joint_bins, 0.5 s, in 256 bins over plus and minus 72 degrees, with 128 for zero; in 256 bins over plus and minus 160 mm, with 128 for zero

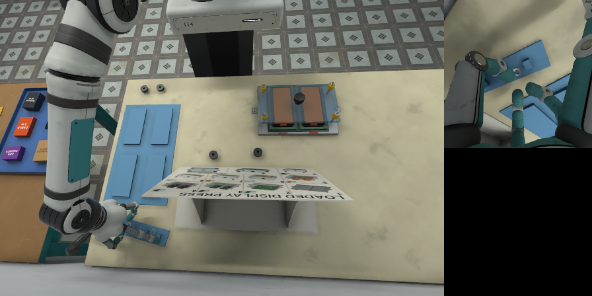R joints 21 69 59 0 53 163, 701 -250 29, -1 0 -100, -100 8 1, 23, tips 0 -20 132, 113 -36 129, 11 16 132, -12 16 132, -113 -37 129. Torso joints 780. Base. Camera 760 110 739, -39 -10 -92, -3 99 -10

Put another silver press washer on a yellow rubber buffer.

128 130 126 128 128 129 37 128 128 128 128 128 128 128 128 128 128 128 128 128 128 128 128 128 128 128
